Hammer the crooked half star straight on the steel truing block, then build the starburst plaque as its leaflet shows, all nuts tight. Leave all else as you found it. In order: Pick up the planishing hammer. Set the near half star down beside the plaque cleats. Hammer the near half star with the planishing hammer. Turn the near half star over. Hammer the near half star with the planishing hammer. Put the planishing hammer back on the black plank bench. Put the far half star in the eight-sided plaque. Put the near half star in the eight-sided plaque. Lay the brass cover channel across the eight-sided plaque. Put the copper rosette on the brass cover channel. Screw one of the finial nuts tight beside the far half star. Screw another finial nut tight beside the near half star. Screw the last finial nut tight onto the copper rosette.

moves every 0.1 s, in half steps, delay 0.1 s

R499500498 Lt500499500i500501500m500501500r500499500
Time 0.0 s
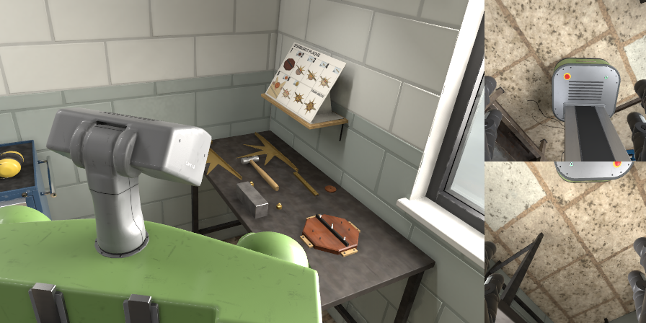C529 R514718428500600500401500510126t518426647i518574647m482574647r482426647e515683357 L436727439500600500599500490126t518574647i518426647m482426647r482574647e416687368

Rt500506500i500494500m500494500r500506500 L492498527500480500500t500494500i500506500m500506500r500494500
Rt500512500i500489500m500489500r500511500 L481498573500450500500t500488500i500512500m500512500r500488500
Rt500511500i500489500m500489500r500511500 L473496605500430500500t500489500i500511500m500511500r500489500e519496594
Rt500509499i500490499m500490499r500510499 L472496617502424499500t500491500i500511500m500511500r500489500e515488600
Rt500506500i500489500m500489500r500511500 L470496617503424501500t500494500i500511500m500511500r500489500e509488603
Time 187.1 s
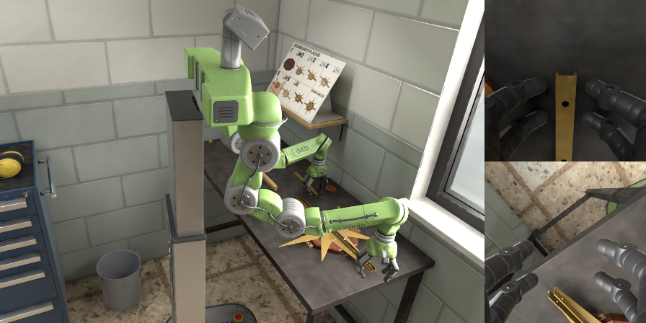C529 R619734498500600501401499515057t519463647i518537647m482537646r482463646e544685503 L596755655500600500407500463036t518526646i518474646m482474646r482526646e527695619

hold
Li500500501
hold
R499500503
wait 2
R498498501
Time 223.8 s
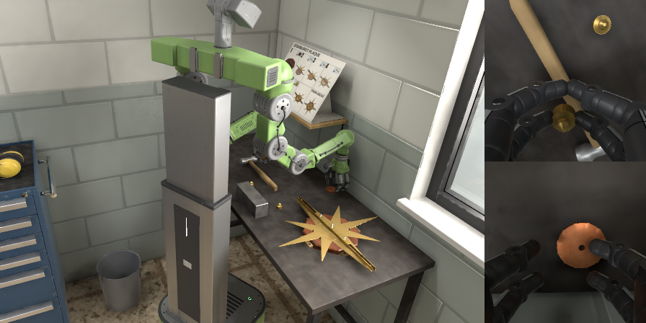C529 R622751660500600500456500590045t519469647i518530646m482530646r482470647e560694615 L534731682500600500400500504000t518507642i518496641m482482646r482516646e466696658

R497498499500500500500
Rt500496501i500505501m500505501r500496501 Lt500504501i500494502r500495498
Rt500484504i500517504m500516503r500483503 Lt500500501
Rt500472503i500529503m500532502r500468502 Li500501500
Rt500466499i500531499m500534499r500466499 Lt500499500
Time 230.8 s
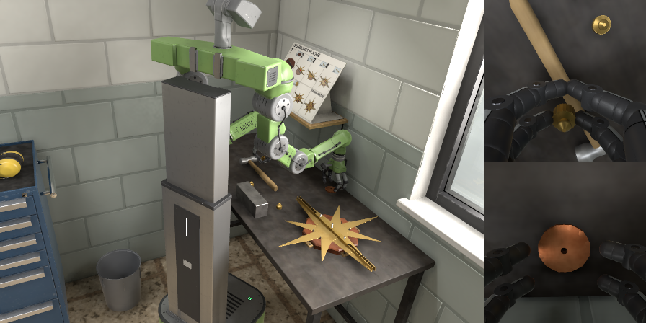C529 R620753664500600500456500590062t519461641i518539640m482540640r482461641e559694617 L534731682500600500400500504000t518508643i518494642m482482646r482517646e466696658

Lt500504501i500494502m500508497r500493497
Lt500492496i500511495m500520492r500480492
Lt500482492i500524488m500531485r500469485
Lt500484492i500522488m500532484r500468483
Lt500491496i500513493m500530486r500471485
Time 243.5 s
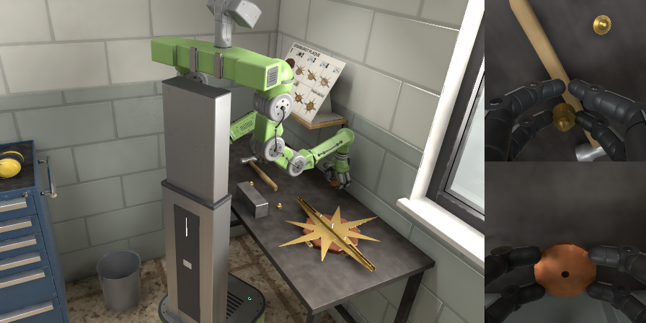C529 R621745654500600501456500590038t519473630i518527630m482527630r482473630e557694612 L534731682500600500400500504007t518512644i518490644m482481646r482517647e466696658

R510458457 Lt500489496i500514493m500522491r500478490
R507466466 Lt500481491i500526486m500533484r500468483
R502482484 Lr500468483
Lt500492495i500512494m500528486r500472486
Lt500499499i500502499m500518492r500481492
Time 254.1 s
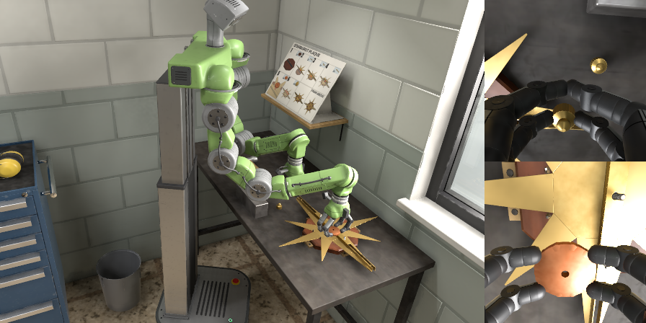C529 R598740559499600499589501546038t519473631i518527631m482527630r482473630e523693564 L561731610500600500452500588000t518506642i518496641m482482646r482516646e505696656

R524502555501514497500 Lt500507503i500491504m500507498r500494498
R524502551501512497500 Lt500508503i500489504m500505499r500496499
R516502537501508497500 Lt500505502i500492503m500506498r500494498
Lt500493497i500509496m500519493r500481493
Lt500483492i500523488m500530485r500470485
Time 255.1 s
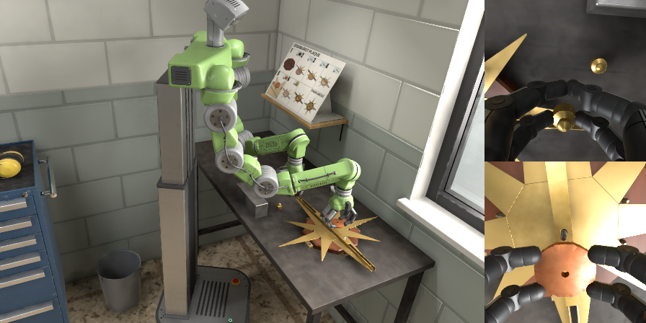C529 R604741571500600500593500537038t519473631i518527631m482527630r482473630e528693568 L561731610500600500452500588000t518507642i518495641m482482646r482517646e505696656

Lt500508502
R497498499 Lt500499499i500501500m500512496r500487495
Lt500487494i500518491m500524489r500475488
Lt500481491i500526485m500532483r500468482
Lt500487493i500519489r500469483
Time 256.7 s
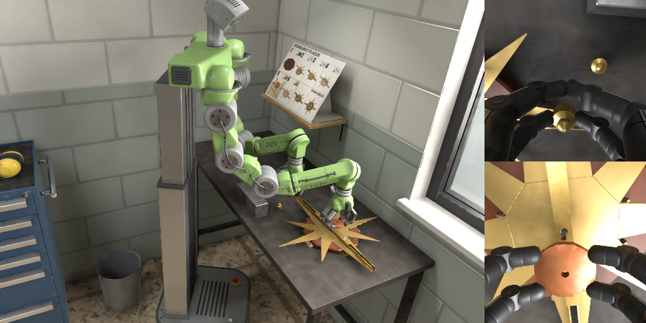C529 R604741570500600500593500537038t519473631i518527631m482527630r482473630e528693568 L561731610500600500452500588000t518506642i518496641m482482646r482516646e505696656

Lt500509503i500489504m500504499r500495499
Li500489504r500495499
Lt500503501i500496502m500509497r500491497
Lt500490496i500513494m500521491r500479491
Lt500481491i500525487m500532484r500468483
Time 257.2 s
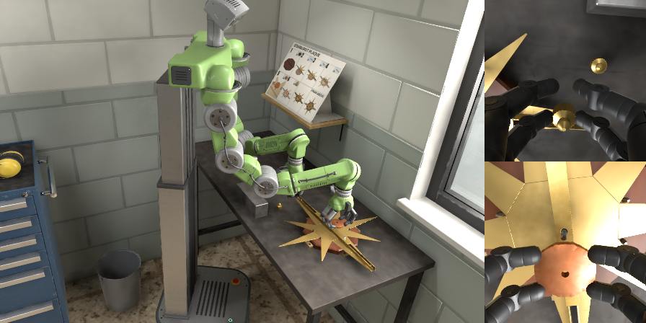C529 R604741570500600500593500537038t519473631i518527631m482527630r482473630e528693568 L561731610500600500452500588010t518513644i518487644m482482647r482517647e505696656

Lm500532484r500468483
Lt500491496i500513494m500529486r500471486
Lt500498499i500503499m500520492r500480492
Lt500505502i500494503m500510497r500490497
Lt500509503i500489504m500504499r500496499
Lr500495498
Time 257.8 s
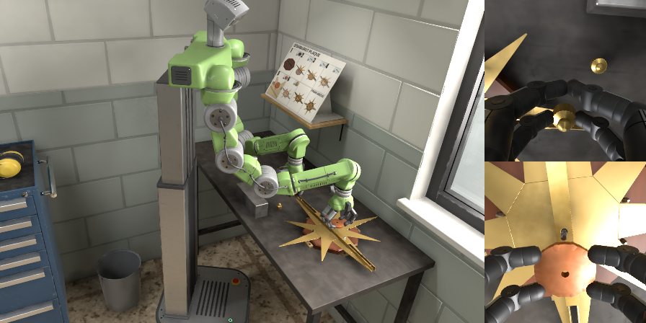C529 R604741570500600500593500537038t519473631i518527631m482527630r482473630e528693568 L561731610500600500452500588000t518508643i518494642m482482646r482517647e505696656

Lt500497499i500504498m500515494r500485494
Lt500485494i500519491m500527488r500473487
Lt500482491i500525487m500532483r500468483
Lt500488494i500517491
Lt500495497i500508496m500524489r500476489
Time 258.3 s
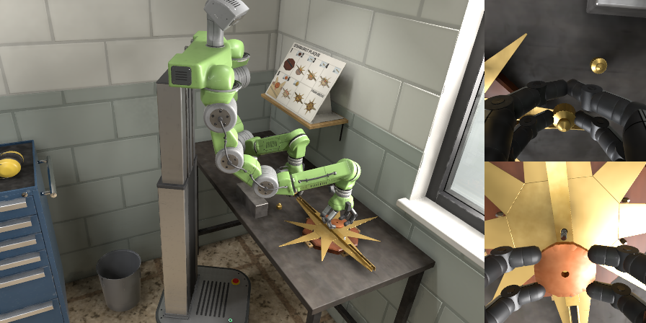C529 R604741570500600500593500537038t519473631i518527631m482527630r482473630e528693568 L561731610500600500452500588000t518507642i518496641m482482646r482516646e505696656

Lt500502500i500498501m500514495r500485494
Lt500508503i500488505m500504499r500495499
Lt500508503
Lt500503501i500496501m500509497r500491497
Lt500490496i500513494m500521492r500479491
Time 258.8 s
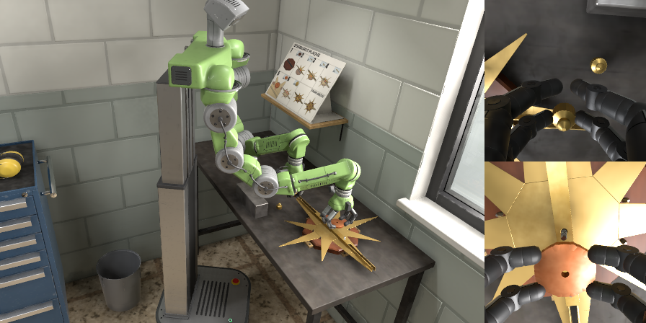C529 R604741570500600500593500537038t519473631i518527631m482527630r482473630e528693568 L561731610500600500452500588010t518513645i518487645m482481647r482517647e505696656

Lt500481491i500525486m500532484r500468483
Lr500468483
Ri501492497m501493498r501508498 Lt500491496i500513494m500529486r500471486
R497498503 Lt500498499i500503499m500520492r500480492
R493498514 Lt500505502i500494503m500510497r500490497
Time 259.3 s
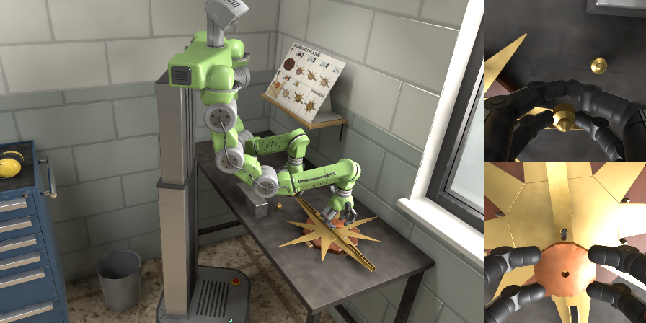C529 R604741570500600500593500537038t519473631i518527631m482527630r482473630e528693568 L561731610500600500452500588000t518506642i518496641m482482646r482516646e505696656

R489500524 Lt500509503i500489504m500504499r500496499
R486500528 Lt500507502i500491503m500506498r500494498
R487500525i501492497m501492497r501508497 Lt500495498i500507497m500519493r500481492
R492504517 Lt500483492i500522488m500530485r500470484
R495508509 Lt500483491i500523487m500532483r500468482
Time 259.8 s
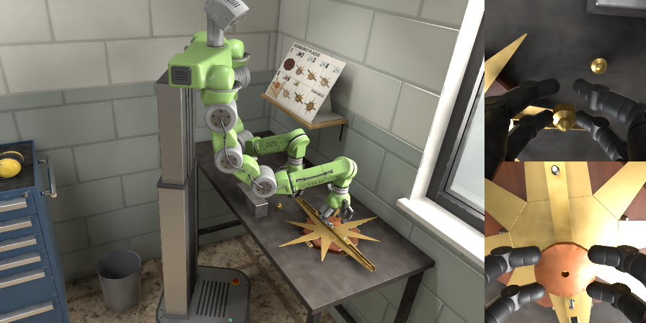C529 R602741575500600500593500537038t519473631i518527631m482527631r482473630e526694570 L561731610500600500452500588008t518513644i518488644m482482647r482517647e505696656

Lt500490495i500514492m500531484r500469484
Lt500497499i500505499m500522491r500479491
R497498499 Lt500504502i500495503m500512496r500488496
Lt500509504i500488505m500504499r500496499
R498500501 Lt500508503
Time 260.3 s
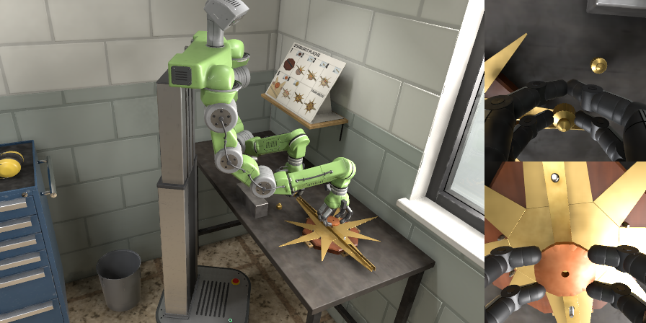C529 R602743576500600500593500537038t519473631i518527631m482527631r482473630e526694570 L561731610500600500452500588000t518508643i518494642m482482646r482517646e505696656

R498502501 Lt500499499i500501499m500513495r500487495
R498506501 Lt500487494i500517492m500525489r500476489
R498508501 Lt500481491i500526486m500532483r500468483
R498508501500500500500 Lt500487494i500519490
R498508501 Lt500494497i500510495m500526488r500474488
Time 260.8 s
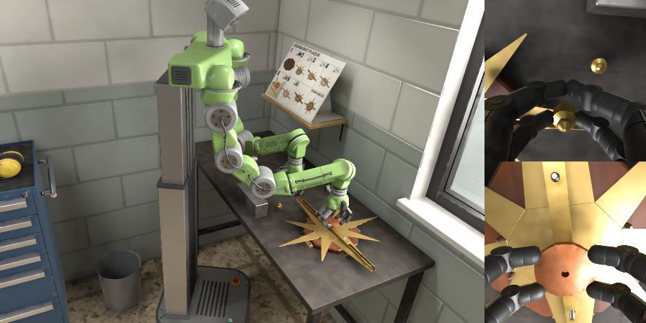C529 R602744576500600500593500537038t519473631i518527631m482527631r482473630e525695570 L561731610500600500452500588000t518507642i518495641m482482646r482517646e505696656

R498508501 Lt500501500i500501500m500516494r500483493
R497508499 Lt500508503i500491504m500506498r500493498
R498508501 Lt500508503i500489504m500504499r500495499
R498508501 Lt500505502i500492503m500506498r500494498
R498508501 Lt500493497i500509496m500519493r500481492
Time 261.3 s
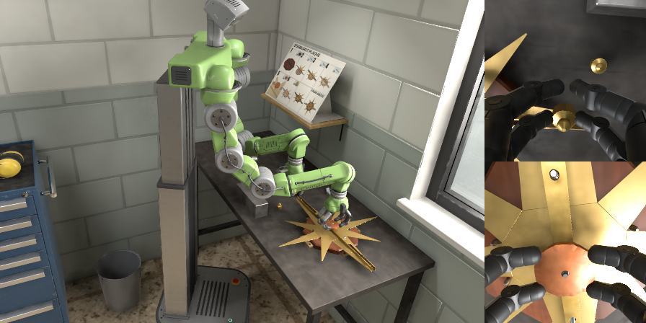C529 R602747576500600500593500537038t519473631i518527631m482527631r482473630e525695570 L561731610500600500452500588008t518513644i518489644m482481646r482517647e505696656

R498508501 Lt500483492i500523488m500530486r500470485
R498506501 Lt500483491i500523487m500532483r500468483
R498502501 Lt500490495i500514492m500531485r500469484
Lt500497499i500505498m500522491r500479491
Lt500504502i500495503m500512496r500488496
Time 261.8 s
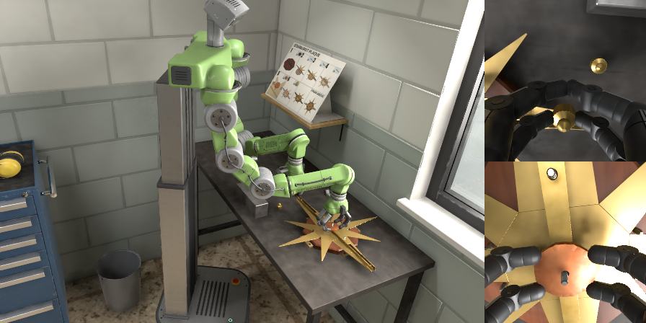C529 R602749576500600500593500537038t519473631i518527630m482527630r482473630e525696570 L561731610500600500452500588000t518507642i518496640m482482646r482516646e505696656

Lt500509503i500488505m500504499r500496499
Ri501492497m501493497r501508497
Ri501492497m501493497r501508497 Lt500496498i500505497m500517493r500483493
Ri501492497m501493497r501508497 Lt500484493i500521489m500529486r500471486
Ri501492497m501493497r501508497 Lt500482492i500524487m500532484r500468483
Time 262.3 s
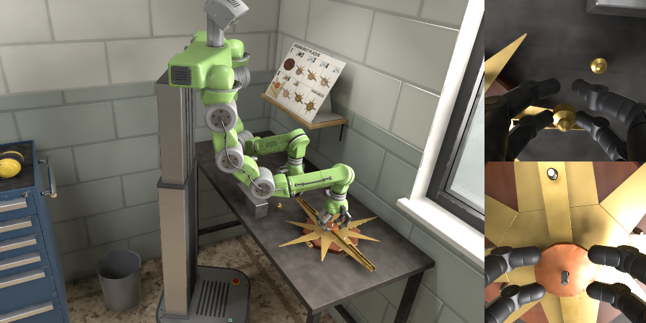C529 R602750576500600500593500537038t519473631i518527630m482527630r482473630e525696570 L561731610500600500452500588003t518510643i518491643m482482646r482517646e505696656

Ri501492497m501493497r501508497 Lt500490495i500515492m500531485r500469484
Ri501492497m501493497r501508497 Lt500497498i500505498m500521491r500478490
Ri501492497m501493497r501508497 Lt500504501i500496502m500512496r500488495
Ri501492497m501493497r501507497 Lt500509504i500488505m500504499r500496499
Ri501492497m501493497r501507497 Lt500508503i500489504
Ri501492498m501493498r501508498 Lt500499499i500501499m500513495r500486495
Ri501492498m501493498r501508498 Lt500486494i500518491m500525489r500474488
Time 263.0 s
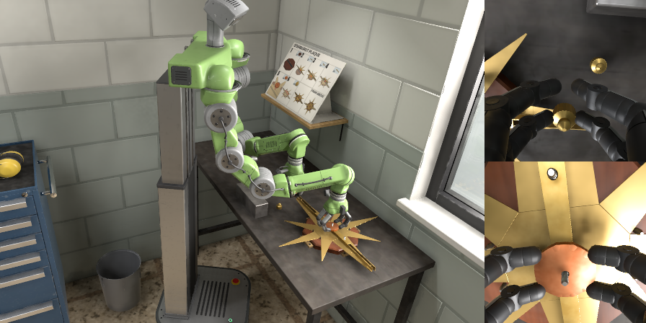C529 R602750576500600500593500537038t519473630i518527630m482527630r482473630e525696570 L561731610500600500452500588012t518514645i518487645m482481647r482518647e505696656

Ri501492498m501493498r501508498 Lt500481491i500525486m500532483r500467482
Ri501492497m501493497r501508497 Lt500487494i500518491m500532484r500468483
Ri501492497m501493497r501508497 Lt500494497i500509496m500525488r500475488
Ri501492497m501493497r501508497 Lt500501500i500500501m500516494r500484494
Ri501492498m501493498r501508498 Lt500508503i500490504m500506498r500495498
Ri501492498m501493498r501508498 Lt500509503i500489504m500504499r500496499
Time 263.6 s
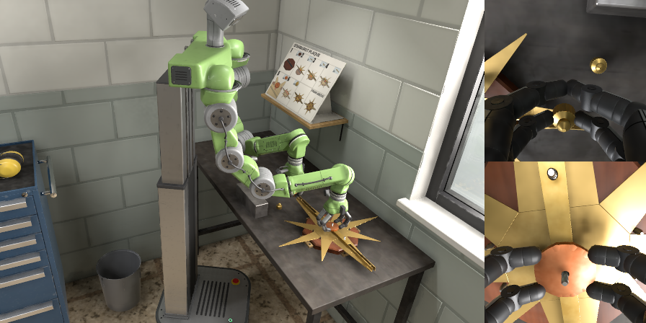C529 R602750576500600500593500537038t519473630i518527630m482527630r482473630e525696570 L561731610500600500452500588000t518507642i518495641m482482646r482516646e505696656

Ri501492498m501493498r501508498 Lt500504502i500494503m500507498r500493498
Ri501492497m501493497r501508497 Lt500492497i500511496m500520493r500480492
Ri501492497m501493497r501508497 Lt500482491i500524487m500531485r500469484
Ri501492497m501493497r501508497 Lt500484492i500523487m500532484r500468483
Ri501492498m501493498r501508498 Lt500491495i500514492m500529485r500470484
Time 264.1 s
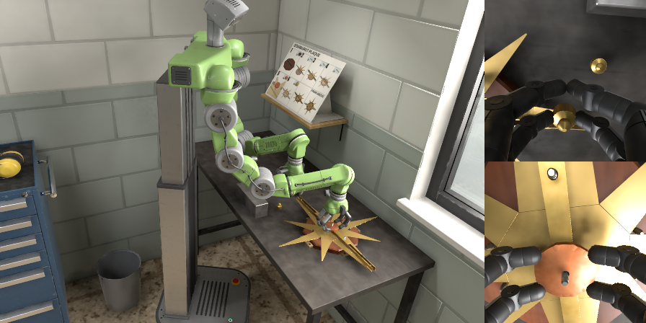C529 R602750576500600500593500537038t519473630i518527630m482527630r482473630e525696570 L561731610500600500452500588000t518507642i518495641m482483646r482517646e505696656

Ri501492498m501493498r501508498 Lt500498499i500504498m500520491r500479491
Ri501492497m501493498r501508497 Lt500505502i500494502m500510496r500489496
Ri501492497m501493497r501508497 Lt500509504i500488505m500504499r500495499
Ri501492497m501493497r501508497 Lt500507503
Ri501492497m501493497r501508497 Lt500498499i500502499m500514495r500486495
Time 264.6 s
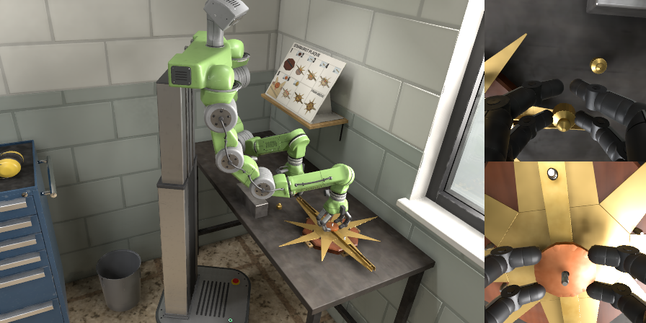C529 R602750576500600500593500537038t519473630i518527630m482527630r482473630e525696570 L561731610500600500452500588009t518513645i518488644m482481646r482517647e505696656

Ri501492497m501493498r501508497 Lt500486494i500519491m500526489r500474488
Rt500503499i501496499m501496499r501504499 Lt500482491i500526486m500532483r500468483
Rt500499500i500499500m500499500r500501500 Li500518490m500532484
Ri500501500m500501500r500499500 Lt500495498i500507497m500523490r500477489
Rt500498500i500501500m500502500r500499500 Lt500502501i500497502m500514495r500486495
Rt500498500i500502500m500502500r500498500 Lt500509503i500488505m500504499r500496499
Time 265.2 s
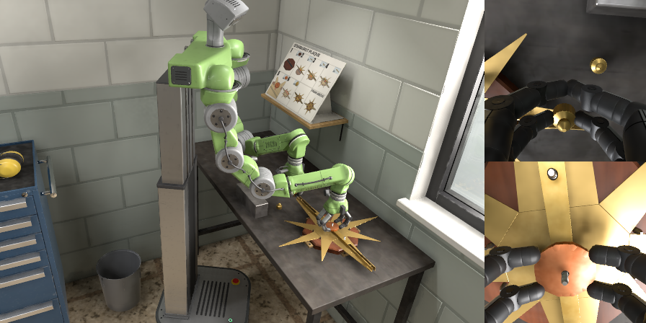C529 R602749576500600500593500537040t519472631i518528630m482528630r482472630e525696570 L561731610500600500452500588000t518507642i518496641m482482646r482516646e505696656

Rt500497500i500503500m500503500r500497500 Li500489504
Rt500496502i500506504m500506504r500493504 Lt500502501i500498501m500510497r500490497
Rm500504503r500495503 Lt500489496i500515493m500522491r500478490
Lt500481491i500526486m500532484r500467483
Rm500501501
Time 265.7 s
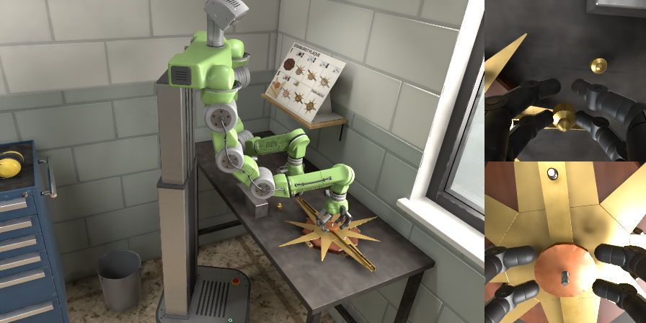C529 R602750576500600500593500537051t519467632i518534634m482534633r482466633e525696570 L561731610500600500452500588003t518510644i518491643m482482646r482517647e505696656

Lt500492496i500511494m500528487r500472486
Rt500499501i500499500 Lt500499499i500502499m500519492r500482492
Lt500506502i500492503m500509497r500492497
Lt500508503i500488505m500504499r500496499
R498488501 Li500490504
R498466501 Lt500495499i500506498m500516494r500484494
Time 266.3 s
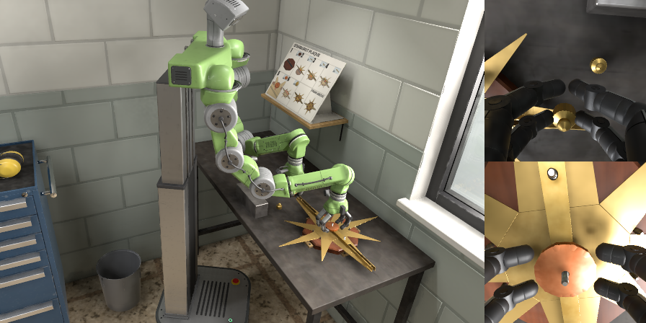C529 R602750576500600500593500537052t519466634i518534634m482535634r482466633e525696570 L561731610500600500452500588006t518512644i518490643m482482647r482517647e505696656

R497452493500494500500 Lt500485493i500521489m500528487r500472486
R495452483500486500500 Lt500482491i500525486m500532483r500468482
R490464467500466500500 L511502491500492500500t500489494i500516491r500468483
R488474451500442500500 L537506475500480500500t500496498i500507497m500524490r500477490
R486484436499424503500 L558508462500472500500t500503501i500497502m500514495r500486495
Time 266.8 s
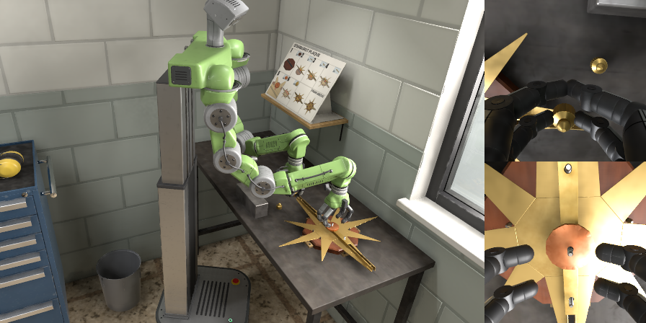C529 R601741574501600500590499544052t519466634i518534634m482535634r482466633e525694569 L561731610500600500451500587000t518506642i518496640m482482646r482516646e506696655

R487488429499418503500 L564510457500468500500t500509503i500488505m500504499r500496499
R485490428498420501500 L564510457499468498500
R483490429500420500500 L563508460499468498500t500501501i500497501m500510497r500490497
R481488430500418500500 L558508462499470498500t500489495i500515493m500522490r500478490
R483486429498418501500 L553508466499472498500t500481491i500526486m500533483r500468483
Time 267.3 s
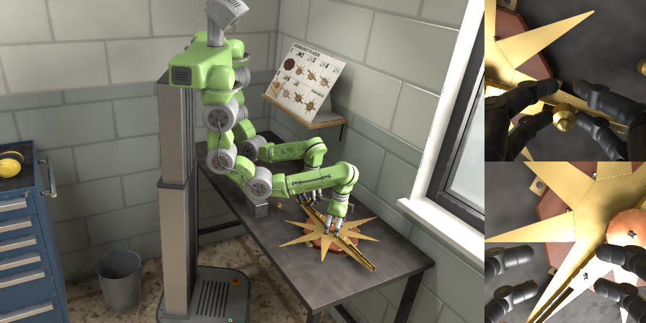C529 R598737557500600500543500590052t519466634i518534634m482535634r482466633e522691563 L577735600499600500431499572013t518514645i518486645m482481647r482517647e521696644

R483488429498418501500 L547510471498478496500
R484488431498418501500 L541510474498482496500t500492496i500512494m500528487r500472486
R486492447498436501500 L529510481499488498500t500499500i500502499m500518493r500481492
R493494475499468498500 Lt500506502i500493503m500508497r500491497
Lt500509503i500489504m500504499r500496499
